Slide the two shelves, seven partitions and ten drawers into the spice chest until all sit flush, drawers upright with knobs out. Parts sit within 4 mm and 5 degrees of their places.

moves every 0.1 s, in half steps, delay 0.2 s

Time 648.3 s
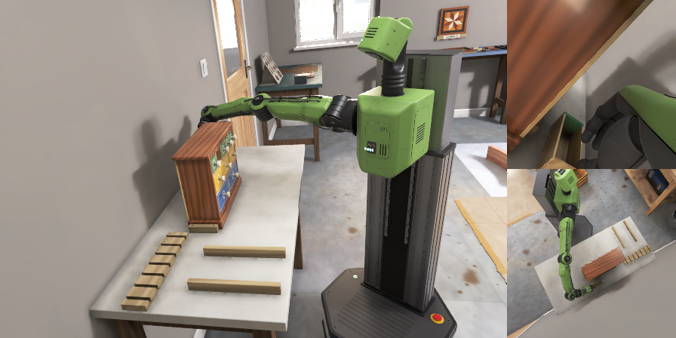C525 R420638588478594476470470409019t515530624i524564626m506564625r490540566e496588589

R501506494504492505500
R500510487508484509500
R502510483510480510500
R502510483510480510500
R502508486508482509500
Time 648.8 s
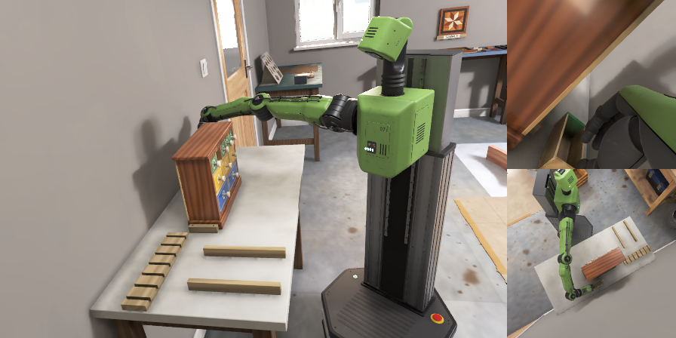C525 R420639587476594477477471407019t515530624i524564626m506564625r490540566e496587589

R501506489506486508500
R501504494
R502502499501498502500
hold
hold
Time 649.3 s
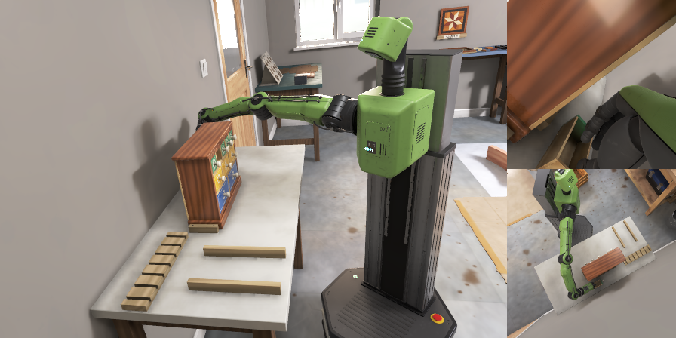C525 R420641584472594480492477403019t515530624i524564626m506564625r490540566e495586588

R500514500
R502530499501502502500
R500542500503504503500
R497544500504506505500
R494540499504506505500
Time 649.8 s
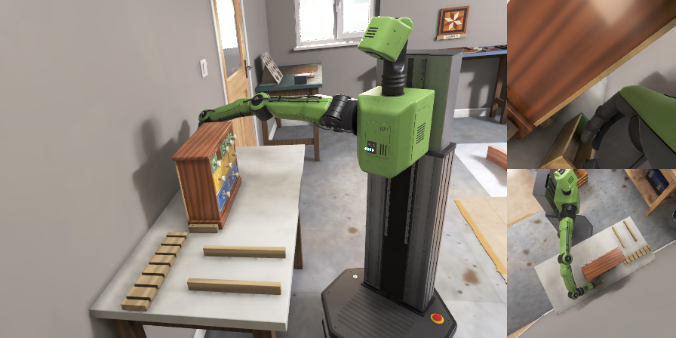C525 R420644584471594481491477403019t515530624i524564626m506564625r490540566e495587589

R493534501505506506500
R493526501504506505500
R494520499504504505500
R497512500
hold
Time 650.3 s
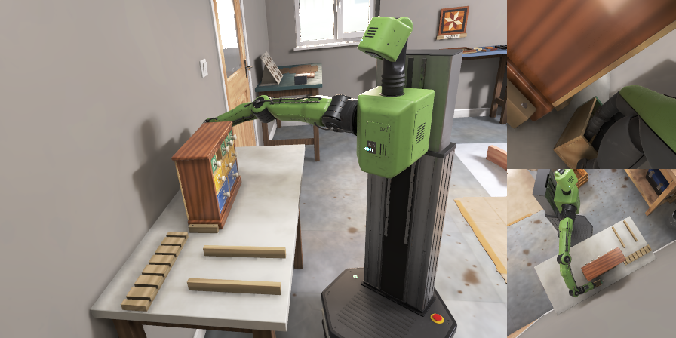C525 R419654584466593486487480403019t515530624i524563626m506564625r490540566e497590591

hold
Ri500501500
Rt500503500i500495500m500496500
Rt500504500i500494500m500495500
Rt500504500i500494500m500495500
Rt500504500i500494500m500495500
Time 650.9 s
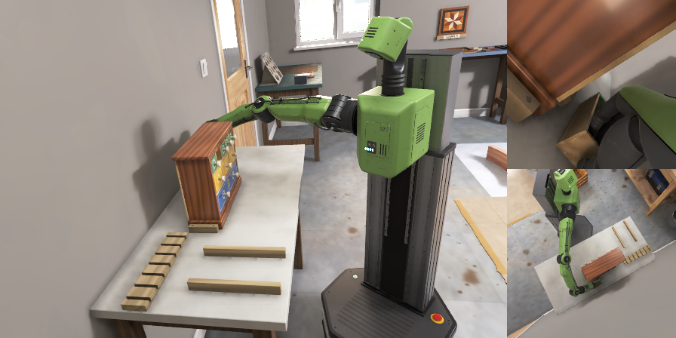C525 R418655584465593487487481403016t515531624i524562626m506562626r490540566e497591591

Rt500504500i500494500m500495500
Rt500504500i500493500m500495500
Rt500504500m500494500
Rt500503499i499496499m500498499
Rt501512496i498492497m500496497r500500498
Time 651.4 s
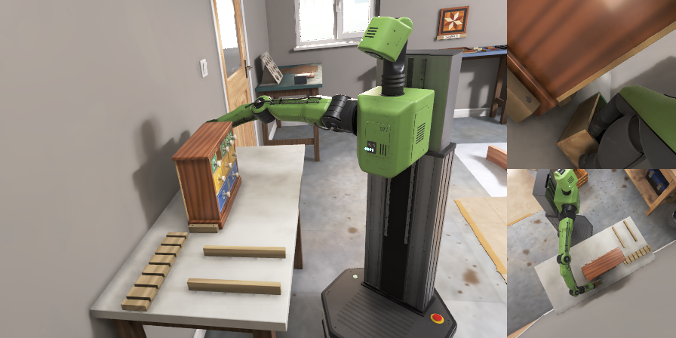C525 R418655584465593487487481403003t515536625i524553627m506554626r490540566e497591591

Rt502521492i497489495m499493495r500500497
Rt503523490i497488494m499491495
Rt503524490i496488495m499490495r500500497
Ri496488495r500500497
Rt503522491m500489495
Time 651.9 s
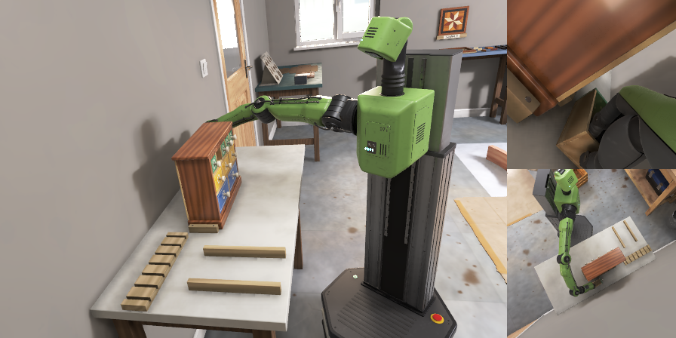C525 R418655584465593487487481403000t515538624i525551625m505553625r490540563e497591591

Ri497487494r500500497
Rt505522490
hold
hold
hold
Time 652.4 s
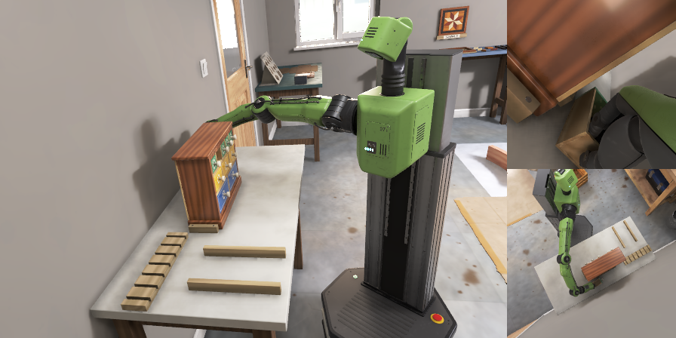C525 R418655584465593487487481403000t515538624i526551625m506552625r490540559e497591591

Rt503523491
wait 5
R500494500
R500482500e500482500
R500464500e500466500
R502452499e500456500
R502450499e500454500
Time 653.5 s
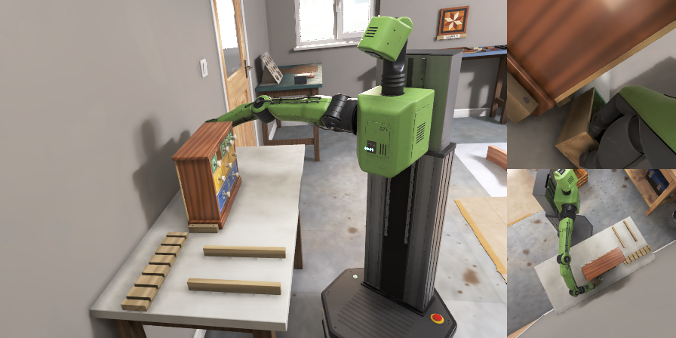C525 R418654585465593487487481403000t515538624i526550625m506553625r490540559e497589591

R502454499e500456500
R502466499e501462502
hold
hold
R500500500
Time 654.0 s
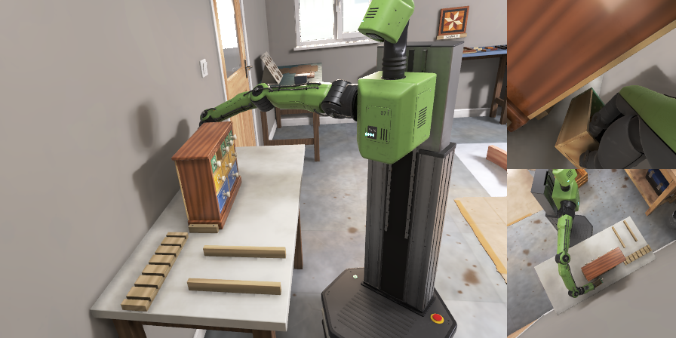C525 R418643584465593487487481403000t515538624i526550625m506553625r490540559e497577591

hold
hold
R502496499
R500488500e500490500
R500474500e500474500
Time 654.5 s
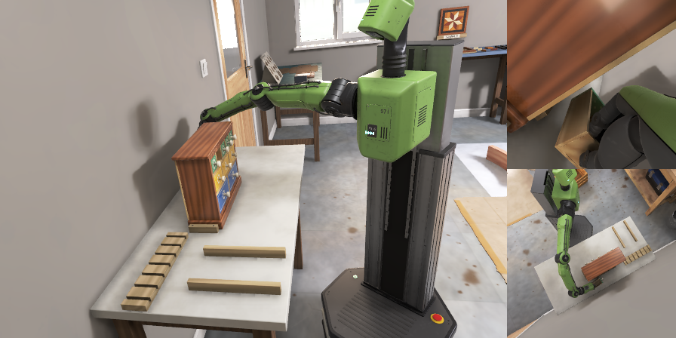C525 R418642584465593487487481403000t515538624i526550625m506553625r490540559e497577591

R502458499e500462500
R502450499e500456500
R502450499e500456500
R502458499e501458502
R503474500e501470502
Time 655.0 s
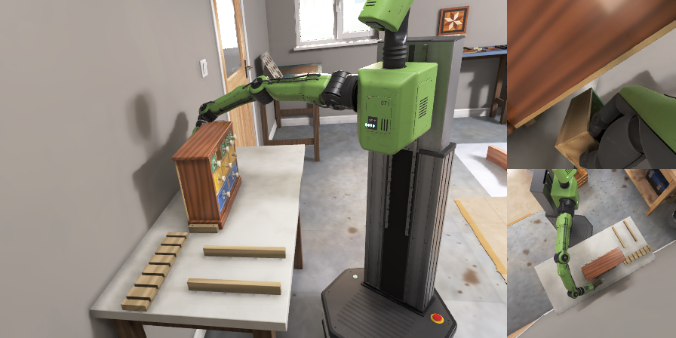C525 R418634584465593487487481403000t515538624i526550625m506553625r490540559e497569591

hold
R500498500
hold
hold
hold
